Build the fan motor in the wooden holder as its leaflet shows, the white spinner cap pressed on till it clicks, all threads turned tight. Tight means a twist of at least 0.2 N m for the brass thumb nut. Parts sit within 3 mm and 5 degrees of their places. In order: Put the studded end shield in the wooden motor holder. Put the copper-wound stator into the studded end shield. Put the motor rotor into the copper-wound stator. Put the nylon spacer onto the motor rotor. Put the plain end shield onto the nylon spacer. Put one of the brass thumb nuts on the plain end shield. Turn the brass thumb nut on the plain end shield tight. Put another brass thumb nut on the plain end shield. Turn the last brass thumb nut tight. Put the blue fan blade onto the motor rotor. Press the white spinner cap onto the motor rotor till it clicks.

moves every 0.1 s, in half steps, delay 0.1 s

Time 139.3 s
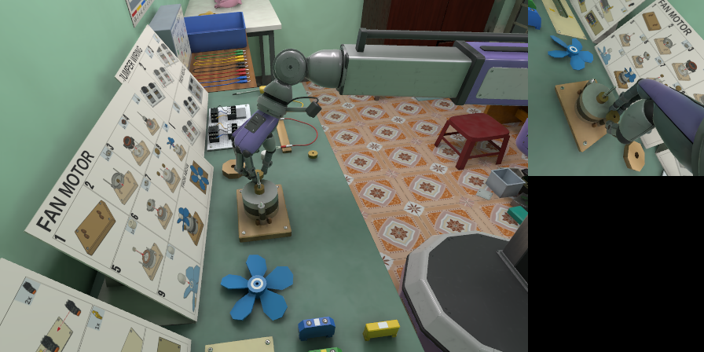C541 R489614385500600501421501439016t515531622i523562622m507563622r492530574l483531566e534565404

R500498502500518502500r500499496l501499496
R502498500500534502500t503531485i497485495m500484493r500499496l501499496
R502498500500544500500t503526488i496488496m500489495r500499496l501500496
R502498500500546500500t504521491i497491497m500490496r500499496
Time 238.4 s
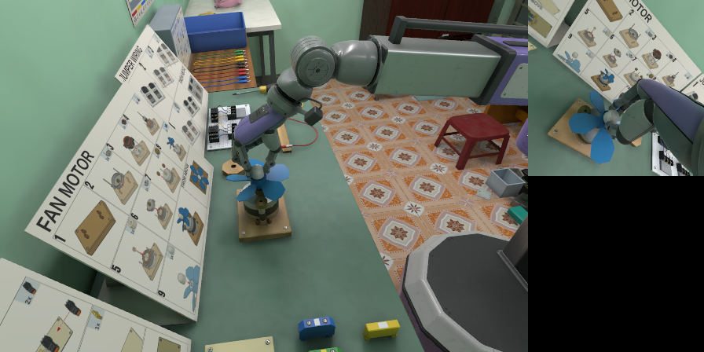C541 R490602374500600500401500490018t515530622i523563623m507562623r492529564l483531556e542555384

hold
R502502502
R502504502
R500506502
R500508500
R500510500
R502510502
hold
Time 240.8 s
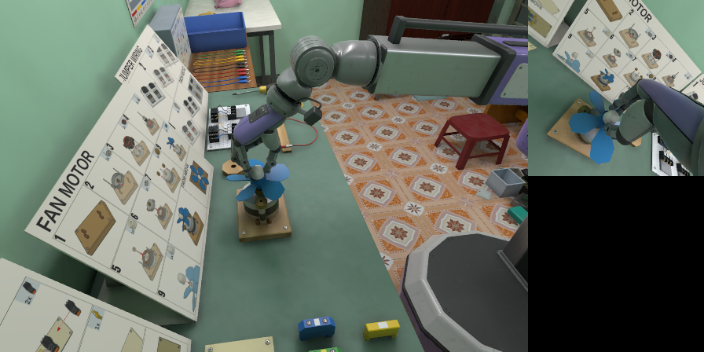C541 R490602374500600500401500490022t516527622i524565623m507564623r492529564l483531556e542555384

Rt500496500i500505500m500505500r500500501
Rt500493500i500508500m500509500r500501507l499501505
Rt500492500i500509500m500510500r500501506l500500506
Rt500495500r499502509l500501508
Rt500498500r499502508l500500510
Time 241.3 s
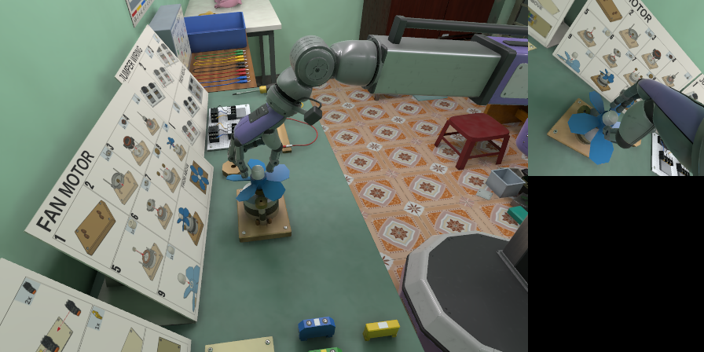C541 R490602374500600500401500490038t515520622i524573623m507573623r492530570l482532561e542555384

Rl500501508
Rt500501500l500500505
Rr500500501l500501502
R502490500l500500502
R502476500
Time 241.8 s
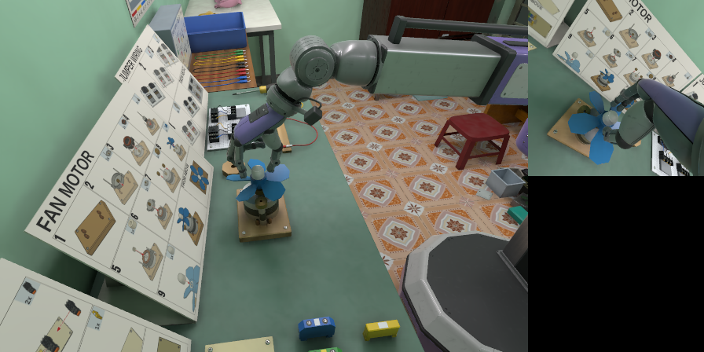C541 R490602374500600500401500490040t515520622i524575623m507575623r491531578l482532569e542555384

R506456502
R512436504
R526432503
R546442505
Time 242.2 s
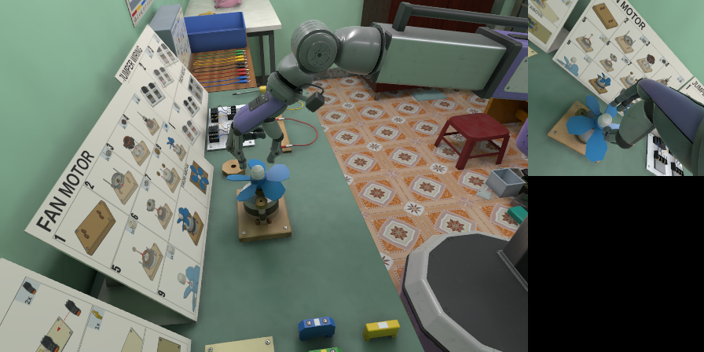C541 R491594374500600500401500490040t515520622i524575623m507575623r491531578l482532570e543549384

R554458507
R544472507
R528486505
R512494502
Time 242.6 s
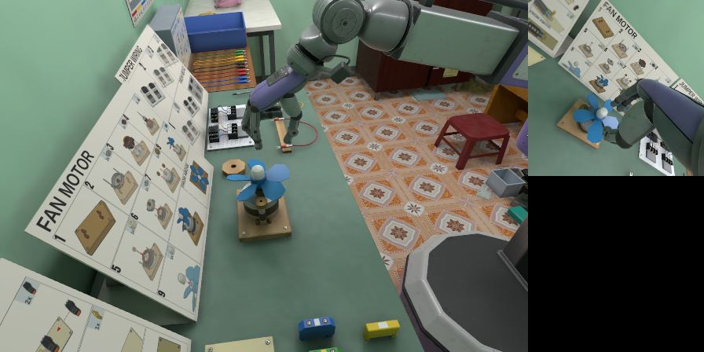C541 R500585375500600500401500490040t515520622i524575623m507575623r491531578l482532570e551541385

hold
hold
hold
hold
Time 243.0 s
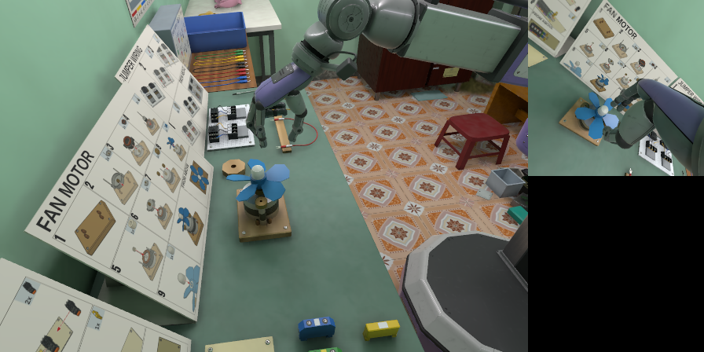C541 R501584375500600500401500490040t515520622i524575623m507575623r491531578l482532570e553541385

R502498502
hold
hold
hold
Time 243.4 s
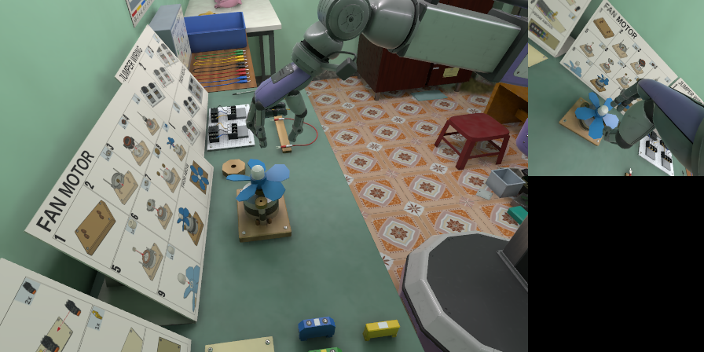C541 R501584375500600500401500490040t515520622i524575623m507575623r491531578l482532570e553541385

hold
hold
hold
hold
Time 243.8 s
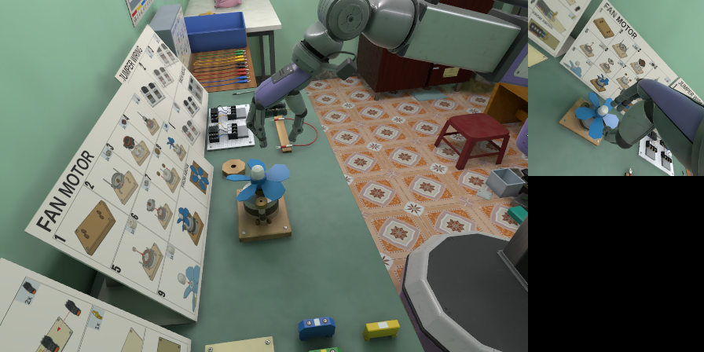C541 R501584375500600500401500490040t515520622i524575623m507575623r491531578l482532570e553541385

done
